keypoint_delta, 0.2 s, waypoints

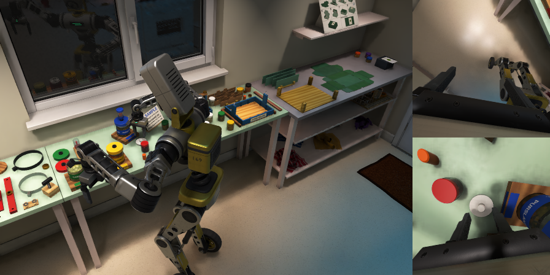R -396 1236 1596, 0 100 0, -97 0 26, 48. L -417 972 886, 0 100 0, 38 0 93, 110. Base. Camera 1307, 1 62 79, 100 -1 0

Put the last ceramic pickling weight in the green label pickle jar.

R501513502500500501500500500 L500500500 B500500500
